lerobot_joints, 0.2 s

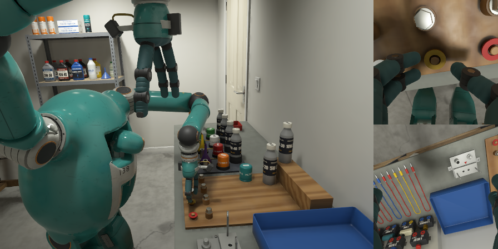R joints -14 147 44 71 -40 109 110, 388 -327 493, 0 0 -100, 0 100 0, 126, tips 0 -75 146, 12 74 147, -12 74 147. L joints 86 42 -81 116 -100 83 4, 353 55 52, 0 2 -100, 2 -100 -2, 35, tips 0 27 145, 12 -26 146, -12 -26 146. Torso joints 478. Base. Camera 534 -736 572, -22 93 -29, 98 22 -4
{"right_j1.pos": -14.0, "right_j2.pos": 147.4, "right_j3.pos": 44.4, "right_j4.pos": 70.6, "right_j5.pos": -40.2, "right_j6.pos": 108.6, "right_j7.pos": 109.9, "right_grip.pos": 100, "right_thumb_x.pos": 0.0, "right_thumb_y.pos": -74.9, "right_thumb_z.pos": 145.6, "right_index_x.pos": 11.5, "right_index_y.pos": 73.6, "right_index_z.pos": 146.7, "right_middle_x.pos": -11.5, "right_middle_y.pos": 73.6, "right_middle_z.pos": 146.7, "left_j1.pos": 86.3, "left_j2.pos": 41.6, "left_j3.pos": -81.0, "left_j4.pos": 115.8, "left_j5.pos": -99.6, "left_j6.pos": 82.8, "left_j7.pos": 3.7, "left_grip.pos": 28, "left_thumb_x.pos": 0.0, "left_thumb_y.pos": 26.7, "left_thumb_z.pos": 145.0, "left_index_x.pos": 11.5, "left_index_y.pos": -25.9, "left_index_z.pos": 146.5, "left_middle_x.pos": -11.5, "left_middle_y.pos": -25.9, "left_middle_z.pos": 146.4, "t1.pos": 478.0, "forward.pos": 0.0, "left.pos": 0.0, "turn_left.pos": 0.0}

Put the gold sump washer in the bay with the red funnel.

{"right_j1.pos": -14.0, "right_j2.pos": 147.4, "right_j3.pos": 44.4, "right_j4.pos": 70.6, "right_j5.pos": -40.2, "right_j6.pos": 108.6, "right_j7.pos": 109.9, "right_grip.pos": 100, "right_thumb_x.pos": 0.0, "right_thumb_y.pos": -74.9, "right_thumb_z.pos": 145.6, "right_index_x.pos": 11.5, "right_index_y.pos": 73.6, "right_index_z.pos": 146.8, "right_middle_x.pos": -11.5, "right_middle_y.pos": 73.6, "right_middle_z.pos": 146.8, "left_j1.pos": 85.2, "left_j2.pos": 41.3, "left_j3.pos": -81.8, "left_j4.pos": 115.4, "left_j5.pos": -101.2, "left_j6.pos": 81.9, "left_j7.pos": 3.4, "left_grip.pos": 29, "left_thumb_x.pos": 0.0, "left_thumb_y.pos": 26.8, "left_thumb_z.pos": 145.0, "left_index_x.pos": 11.5, "left_index_y.pos": -26.3, "left_index_z.pos": 146.4, "left_middle_x.pos": -11.5, "left_middle_y.pos": -25.7, "left_middle_z.pos": 146.4, "t1.pos": 478.0, "forward.pos": 0.1, "left.pos": -0.1, "turn_left.pos": 0.0}
